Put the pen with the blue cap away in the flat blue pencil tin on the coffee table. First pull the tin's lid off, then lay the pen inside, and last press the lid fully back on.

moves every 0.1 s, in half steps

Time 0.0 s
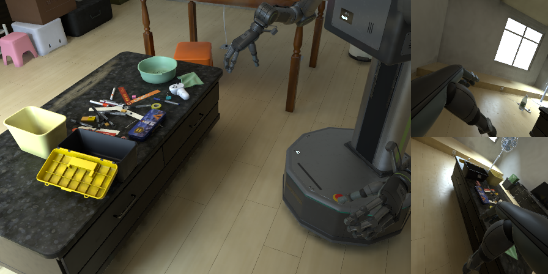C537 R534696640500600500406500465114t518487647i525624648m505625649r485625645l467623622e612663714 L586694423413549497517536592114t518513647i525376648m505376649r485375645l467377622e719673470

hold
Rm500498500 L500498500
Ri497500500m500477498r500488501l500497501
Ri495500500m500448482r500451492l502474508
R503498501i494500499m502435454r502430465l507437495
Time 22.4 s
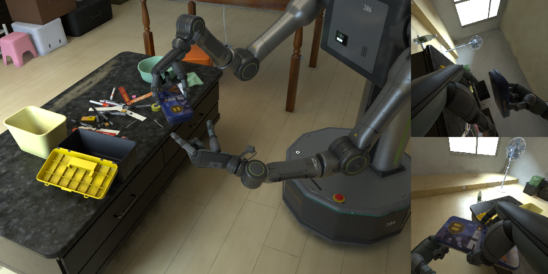C537 R466663520516589458406500466053t518507648i518602649m507554574r488551567l474549560e530671595 L480684506458463583589499545079t518510648i518378648m507448588r488452579l474454571e608705493

L414464572519522510500
L430456566513516507500
L453448556507510505500
L470444547
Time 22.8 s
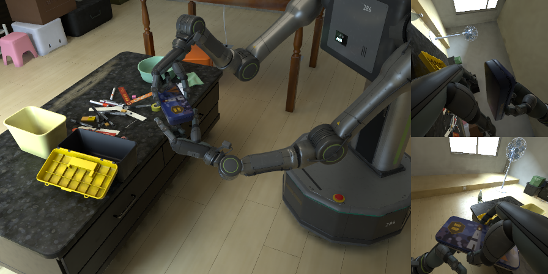C537 R466663519516589457406500465053t518507648i518602649m507554574r488551567l474549560e531671594 L468677517469453583594500535079t518510648i518378648m507448588r488452579l474454571e591694496

L483446536
R503498501 L491452530
L494466519
hold
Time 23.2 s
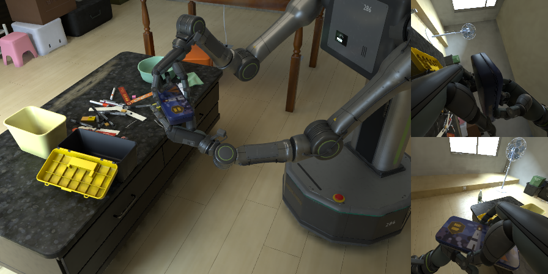C537 R466663519516589457406500465053t518507648i518602649m507554574r488551567l474549560e531671595 L465670522470453583594501534079t518510648i518378648m507448588r488452579l474454571e589693499

hold
L503496501
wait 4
L503496501
hold
hold
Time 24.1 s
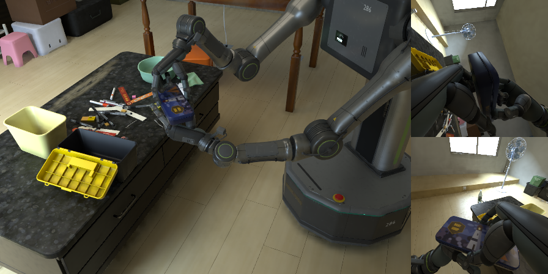C537 R466663519516589457406500465053t518507648i518602649m507554574r488551567l474549560e531671595 L465669522470453583594500534079t518510648i518378648m507448588r488452579l474454571e589693499

L504496500
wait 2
L503496501
L502498504t500498500i500506501
L502500504t500494500i500510501
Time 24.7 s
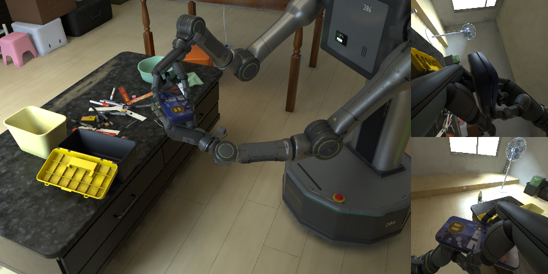C537 R466663519516589457406500465053t518507648i518602649m507554574r488551567l474549560e531671595 L465669522470453583594500534075t518508648i518382649m507448588r488452579l474454571e590693499

Lt500491500i500512500
L502500504t500490500i500511500
Lt500490500i500510500
Lt500490500i500510500
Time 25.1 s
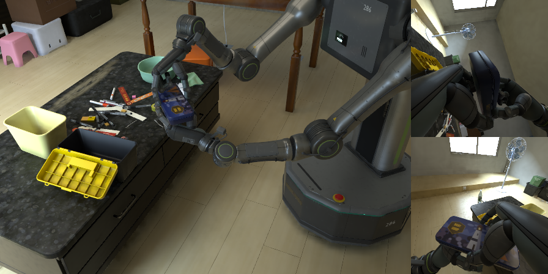C537 R466663519516589457406500465053t518507648i518602649m507554574r488551567l474549560e531671595 L465669523470453583594500534057t518496648i518395649m507448588r488452579l474454571e589693500

Lt500489500i499500500
Lt500489500i500499500
Lt500496500i501507500r500500499
Lt501486500i502522499m500500497r500500497l501499497
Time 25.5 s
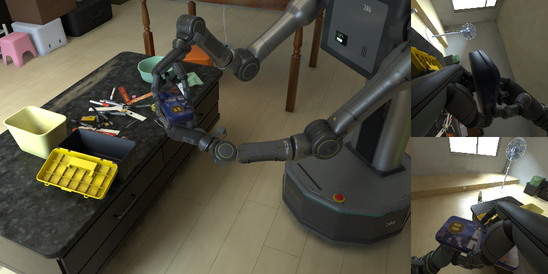C537 R466663519516589457406500465053t518507648i518602649m507554574r488551567l474549560e531671595 L465669523470453583594500534052t518491648i518395649m507448588r488452579l474454571e589693500

Lt501474498i502534497m500500496r500500496
Lt501470497i502534496l501499497
Lt501468496i502534495m500500496r500500496l501500497
Lm500500496
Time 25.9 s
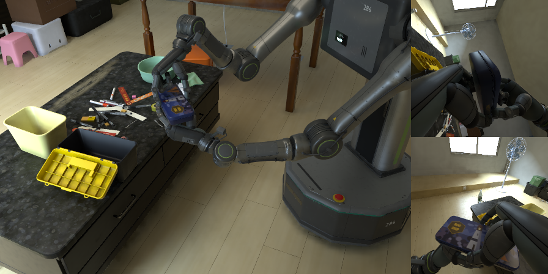C537 R466663519516589457406500465053t518507648i518602649m507554574r488551567l474549560e531671595 L465669523470453583594500534051t518491648i517398649m507448583r488452574l475453567e589693500

Li503534495r500500497l500500497
Lt502468496m500500496r500499497l500500497
hold
R501492502 Lm500500497r500499497l500499497
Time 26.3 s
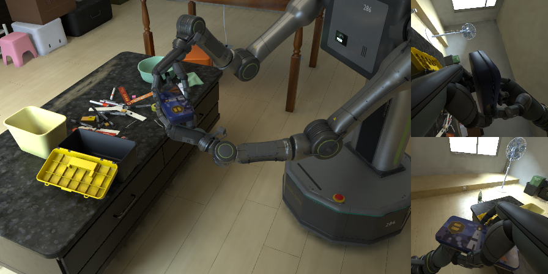C537 R466663519516589457406500465053t518507648i518602649m507554574r488551567l474549560e531671595 L465669523470453583594500534051t518491648i517398649m507448578r488452571l475453563e589693500

R501488502 Lm501500497r500499497
R503482501
R502476499 Lm500499498r500499498l500499499
R502466499
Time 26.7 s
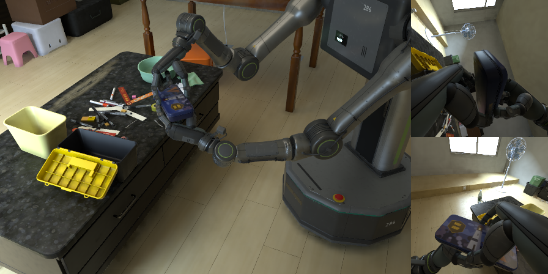C537 R466661519516589457406500465053t518507648i518602649m507554574r488551567l474549560e530670595 L465669523470453583594501534051t519491648i517398649m508447575r488451568l474451561e589693500

R502456499
R501456502 Lt500468496m500499499r499498499l500499499
R503458501
R503468501
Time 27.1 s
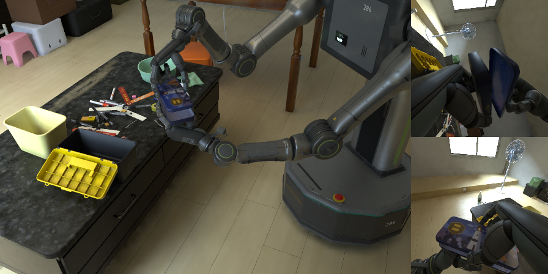C537 R466654519515589457406500465053t518507648i518602649m507554574r488551567l474549560e527666594 L465670523470453583594500534051t517491648i517398649m508446574r488449567l474450560e589693500

R503480501
hold
hold
R502498499
Rt504534496
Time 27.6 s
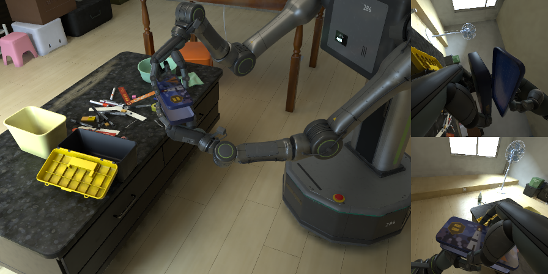C537 R466653519516589457406500465053t518507648i518602649m507554574r488551567l474549560e526664594 L465669523470453583594500534051t517491648i517398649m508446574r488449567l474450560e589693500

hold
hold
hold
R504498498
Rt501534496
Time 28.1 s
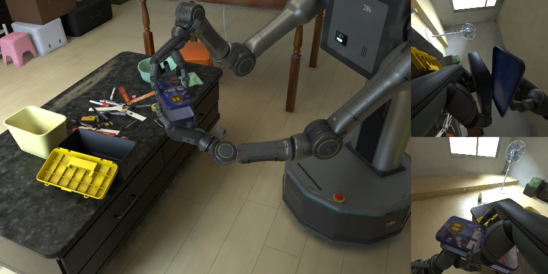C537 R466653519516589457406500465053t520507648i518602649m507554574r488551567l474549560e526664594 L465669523470453583594500534051t517491648i517398649m508446574r488449567l474450560e589693500

hold
hold
R493498522500502500500
R482498543500506500500
R467500571500510500500
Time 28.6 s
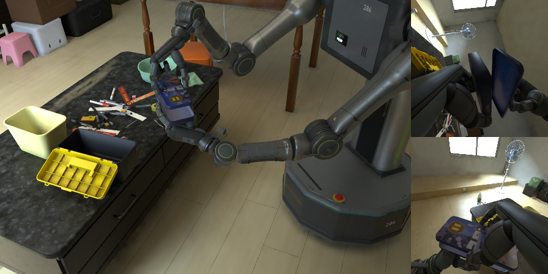C537 R465653521515589457406500466053t519507648i518602649m507554574r488551567l474549560e526665596 L465669523470453583594500534051t517491648i517398649m508446574r488449567l474450560e589693500

R456502588500512500500
R450504603500514500500
R445502615500516500500
R443502620500516500500
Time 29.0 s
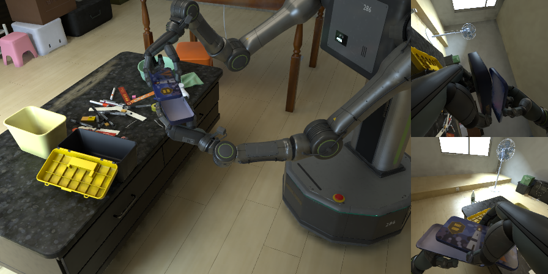C537 R457653536512589456404500473053t519507648i518602649m507554574r488551567l474549560e522665608 L465669523470453583594500534051t517491648i517398649m508446574r488449567l474450560e589693500

R440502624500516500500
R440504624500516500500
R440506624500518500500
R443520620500520500500t500534496
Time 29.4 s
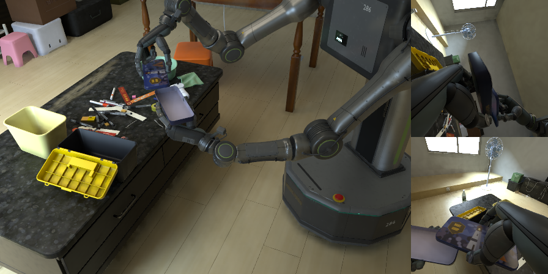C537 R447654556508589455402500482053t519507648i518602649m507554574r488551567l474549560e518664625 L465669523470453583594500534051t517491648i517398649m508446574r488449567l474450560e589693500

R446536616500522500500
R451558605500522500500
R456580593501524502500
R465598575501524502500
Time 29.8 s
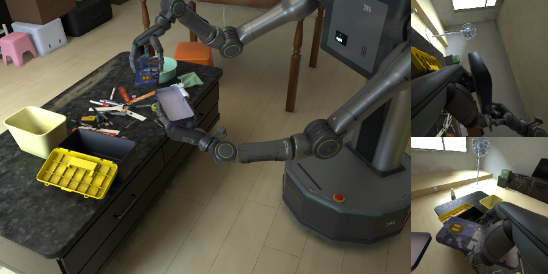C537 R438663574503589454400501494053t517507648i518602649m507554574r488551567l474549560e520666639 L465669523470453583594500534051t517491648i517398649m508446574r488449567l474450560e589693500

R473614561501524502500
R480622549500522500500
R485628540500522500500
R485628537501522502500
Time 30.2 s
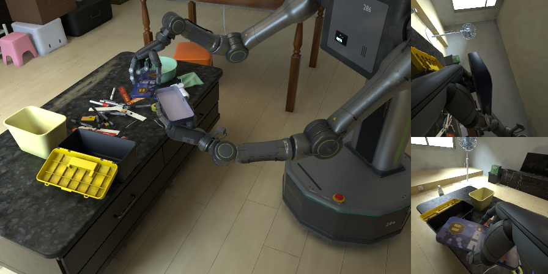C537 R433682583498589454400501507053t517507648i518602649m507554574r488551567l474549560e527675643 L465669523470453583594500534051t517491648i517398649m508446574r488449567l474450560e589693500

R485630537501524502500
R485628537501524502500
R485628537501524502500
R485628537501522502500
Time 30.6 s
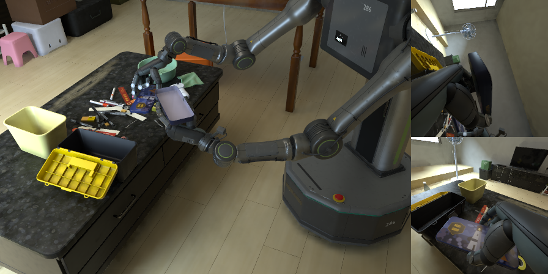C537 R430703589492589455402501519053t517507648i518602649m507554574r488551567l474549560e534684644 L465669523470453583594500534051t517491648i517398649m508446574r488449567l474450560e589693500

R487630536501522502500
R486628534501524502500
R487626532501526502500
R491616525501524502500
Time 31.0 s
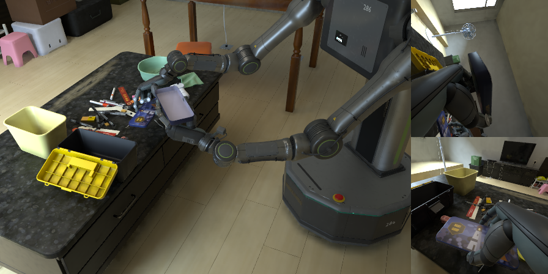C537 R427724595486589457405501531053t517507648i518602649m507554574r488551567l474549560e539689642 L465669523470453583594500534051t517491648i517398649m508446574r488449567l474450560e589693500

R492602520501520502500
R498584513t503534496
R498562505501508502500
R501538502
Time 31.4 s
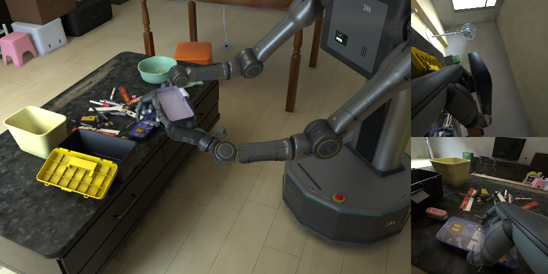C537 R426740598482589458408500539053t518507648i518602649m507554574r488551567l474549560e542692639 L465669523470453583594500534051t517491648i517398649m508446574r488449567l474450560e589693500

hold
hold
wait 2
Rt502530498i502471497
Rt501516500i501487501m500499502
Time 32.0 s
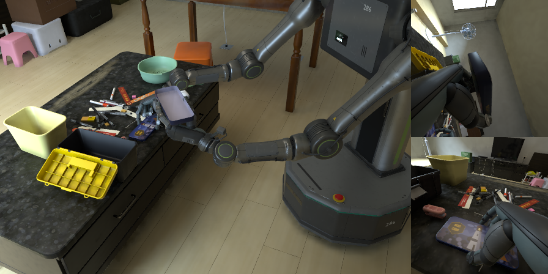C537 R426742598482589459408500540053t518507648i518602649m507554574r488551567l474549560e542692638 L465669523470453583594500534051t517491648i517398649m508446574r488449567l474450560e589693500

Rt500502502i500498502m500499506r500499502l500500502
Rt500490501i500514501m500498509r500499504l500499503
Rt500482499i500517499m500497510r501497508l501498507
Rt500483498m500499509r500498509l501498507
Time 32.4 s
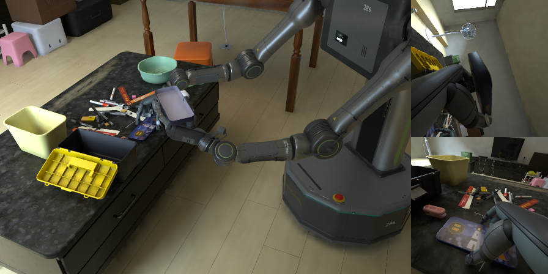C537 R426742598482589459408500540067t518499649i518615650m507551583r488549571l474548564e542692638 L465669523470453583594500534051t517491648i517398649m508446574r488449567l474450560e589693500

R502498499500500500500t500489497i500509497r500499506
Rr500501504l501499503
Rr500500502l500500502
hold
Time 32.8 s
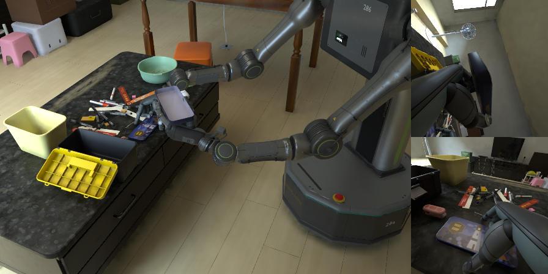C537 R426742598482589458408500540079t518488647i518619649m507552589r488548578l475547570e542692638 L465669523470453583594500534051t517491648i517398649m508446574r488449567l474450560e589693500

Rt500499500l500500501
hold
hold
R504466503500502500500t500504501i500501500
R507436505499508503500t500510502i500498500
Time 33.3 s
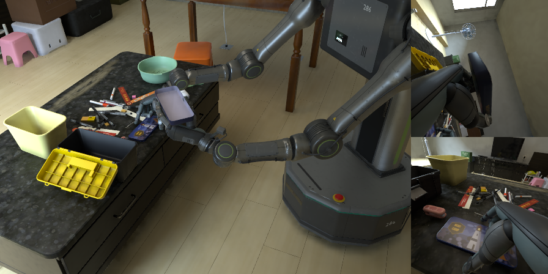C537 R426742598482589458408500540080t518488647i518619649m507552589r488548579l474547571e542692638 L465669523470453583594500534051t517491648i517398649m508446574r488449567l474450560e589693500

R516408514498518505500t500512501i500494500
R525400523498530505500t500513501i500491500
R532408531497540508500t500511500i500490500
R536422535497544508500t500510500i500490500
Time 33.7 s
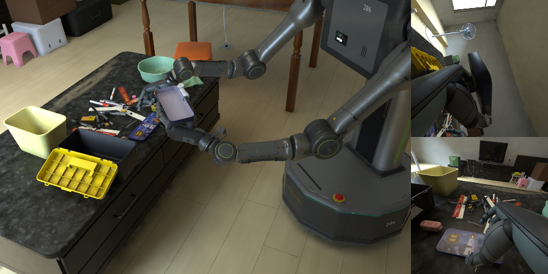C537 R429725602472588461417498555057t518504648i518608650m507552589r488548579l474547571e545694641 L465669523470453583594500534051t517491648i517398649m508446574r488449567l474450560e589693500

R539448536496546509500t500509498i500490497
R541470540496546509500t500510492i500490493
R542488541497548511500t500511486i500491488
R545498542498548510500t501510482i501491484
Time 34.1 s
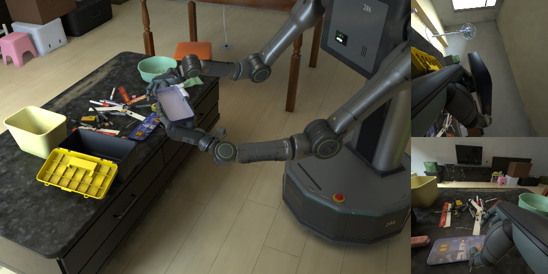C537 R434720607460585467431496572039t518517641i518595643m507552589r488548579l474547571e551698641 L465669523470453583594500534051t517491648i517398649m508446574r488449567l474450560e589693500

R545502542498548510500i502491487
R545504542498546510500t501506493i502491492
R543504543498546510500t501507498i502491498
R542504541497546511500t501510500i501490500
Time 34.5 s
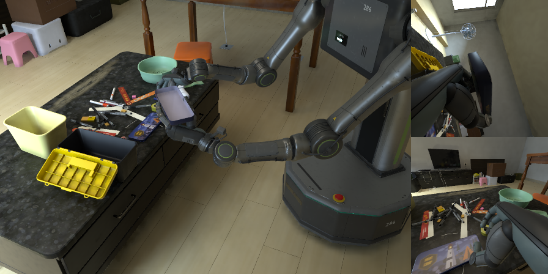C537 R441721616447582479455493589022t520527628i521582630m507552589r488548579l474547571e557703638 L465669523470453583594500534051t517491648i517398649m508446574r488449567l474450560e589693500

R542506541496548509500t501508500i500495500
R542506541496548509500i500495500
R542504541497548508500t500504500i500499500
R542504541498548510500t500499499i501495498m500500499r500500499l501500499
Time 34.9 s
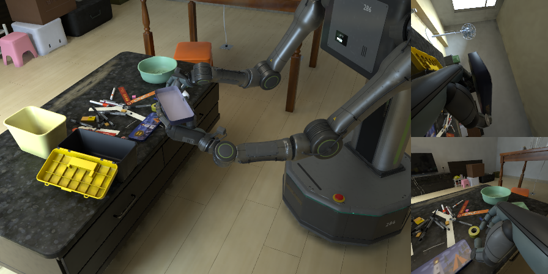C537 R447722623439579492479494598012t520535628i521577630m507551589r488548579l474547571e561705636 L465669523470453583594500534051t517491648i517398649m508446574r488449567l474450560e589693500

R542504541498548510500t499497500i500498500m500501500r500501500l501500500
R542506541498548510500t500499500i500499500r500500501
R542506541498548510500t500501500i500499500r500500501
R542506541498548510500t501508497i501493497m500500498r500500498l500500498
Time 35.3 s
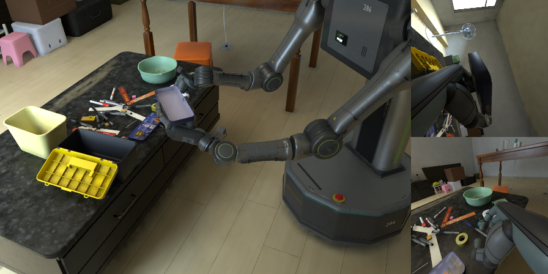C537 R453723630434575507506496600012t520534628i521575629m507552588r488548579l475547571e563706633 L465669523470453583594500534051t517491648i517398649m508446574r488449567l474450560e589693500

R539504540497548508500t500501500i500500501m500499500r500500499l500499500
R538504539497546508500t501500500i500501500l500500501
R535504536497542508500t500499501i499504501m500500501r500500501l500500501
R530504532497536508500
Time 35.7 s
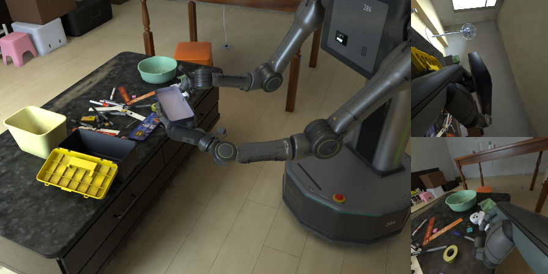C537 R459724637434572522530498595010t521536628i521575629m507551588r488548578l475546571e562706632 L465669523470453583594500534051t517491648i517398649m508446574r488449567l474450560e589693500

R525502526498530505500
R519500519499524503500
R513498511
R507498505501508502500
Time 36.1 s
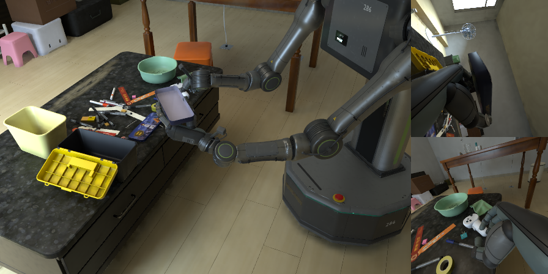C537 R462724641436571529541500591009t521536628i521575629m507552588r488548578l475547571e561705632 L465669523470453583594500534051t517491648i517398649m508446574r488449567l474450560e589693500

hold
hold
hold
R484508508496500493500
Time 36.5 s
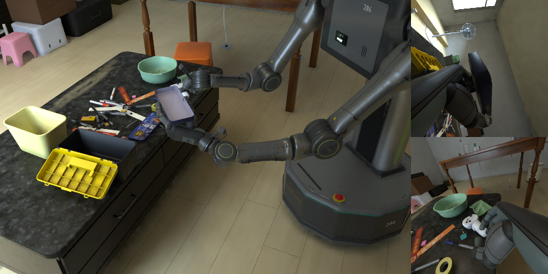C537 R462724641436571530542500591009t521536628i521575629m507552588r488548578l475547571e561705632 L465669523470453583594500534051t517491648i517398649m508446574r488449567l474450560e589693500

R464520517493500486500
R441534529488500477500
R426544536485502472500
R421548539483502468500
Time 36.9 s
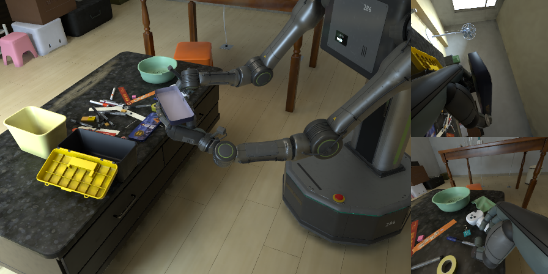C537 R453731645445579526543500590009t521536628i521575629m507552588r488548578l475547571e552700635 L465669523470453583594500534051t517491648i517398649m508446574r488449567l474450560e589693500

R421550539483502468500
R440554531487500475500
R459556521491500482500
R481554512
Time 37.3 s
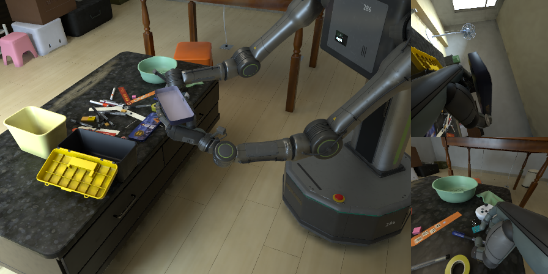C537 R444741650457588521544500590009t521536628i521575629m507552588r488548578l475547571e538688636 L465669523470453583594500534051t517491648i517398649m508446574r488449567l474450560e589693500

R493548504
R500534500
hold
hold
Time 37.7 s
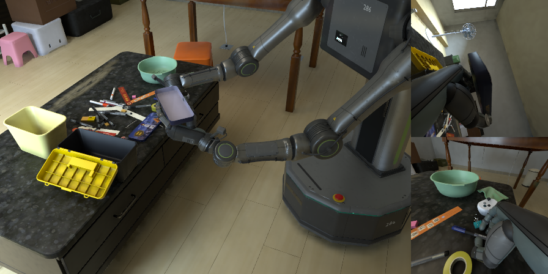C537 R443747650458588520543500590009t521536628i521575629m507552588r488548578l475547571e536686634 L465669523470453583594500534051t517491648i517398649m508446574r488449567l474450560e589693500

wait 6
Rt500503500i500498500
Rt500505500i501496500
Ri501496500
Ri501495500
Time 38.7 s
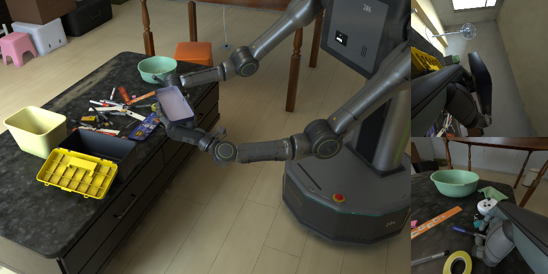C537 R443747650458588520543500590004t521540627i522572629m507552588r488548578l475547571e536686634 L465669523470453583594500534051t517491648i517398649m508446574r488449567l474450560e589693500

Ri500496500
Rt500502500i500496500
Rt500502500i500495500
Rt500503500
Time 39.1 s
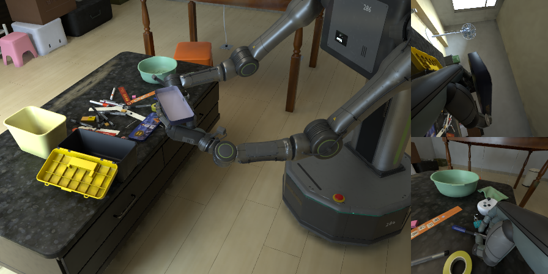C537 R443747650458588520543500590000t521542628i522568630m507552588r488548578l475547571e536686634 L465669523470453583594500534051t517491648i517398649m508446574r488449567l474450560e589693500

Rt500504500i501495500
Ri501495500
Rt500500499i500499499
Rt500504497i500496496m500500498r500500498l500500498
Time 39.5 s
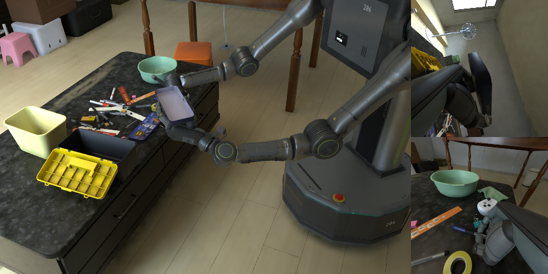C537 R443747650458588520543500590000t521543628i522565631m508552588r488548578l475547571e536686634 L465669523470453583594500534051t517491648i517398649m508446574r488449567l474450560e589693500

Rt501508496i501493495m500500496r500500496l501500497
Rt501509495i502492495
Ri502491496m500500496r500500496l501501497
Rt501509495i502491495m500500496r500500497l501501497
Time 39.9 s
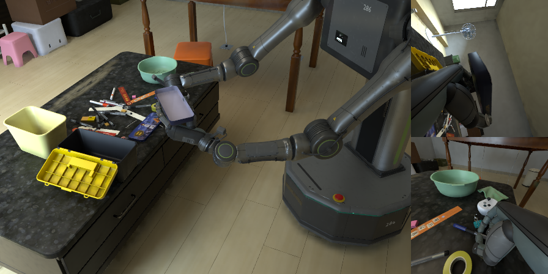C537 R443747650458588520543500590000t521544628i523565630m508552584r488548574l475547567e536686634 L465669523470453583594500534051t517491648i517398649m508446574r488449567l474450560e589693500

Rm500500496r500500497
Rm500500496r500501497l500500497
hold
Rm500500496r500501497l500500497
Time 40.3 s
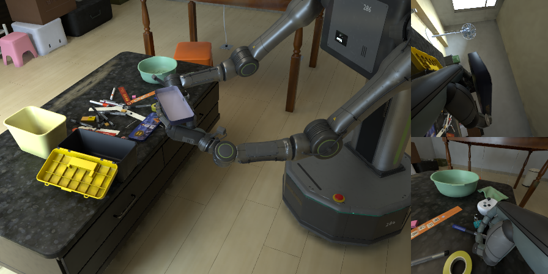C537 R443747650458588520543500590000t521544628i523565630m508552579r489548571l475548564e536686634 L465669523470453583594500534051t517491648i517398649m508446574r488449567l474450560e589693500

R502494499
R502478499500498500500m500501497r499501497l500501498
R502456499500496500500
R503438496500486500500
